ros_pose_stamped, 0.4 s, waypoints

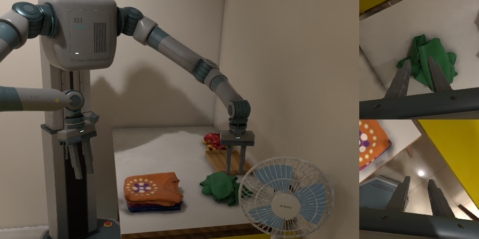R 457 -222 961, 22 3 -97, 24 -97 2, 41. L 717 299 916, 2 3 -100, -70 -71 -4, 38. Base. Camera 1459 -748 1539, -68 66 -32, 68 73 5
right_pose: {position: {x: 0.4566, y: -0.2225, z: 0.9613}, orientation: {x: -0.986, y: -0.120, z: -0.112, w: 0.003}}
right_gripper: {position: 0.0411}
left_pose: {position: {x: 0.7167, y: 0.2988, z: 0.9162}, orientation: {x: -0.925, y: 0.378, z: -0.005, w: 0.018}}
left_gripper: {position: 0.0385}
base: {forward: 0.0000, left: 0.0000, turn_left: 0.000}

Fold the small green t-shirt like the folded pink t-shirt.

left_pose: {position: {x: 0.7302, y: 0.3090, z: 0.8882}, orientation: {x: -0.894, y: 0.448, z: -0.001, w: 0.000}}
left_gripper: {position: 0.0345}
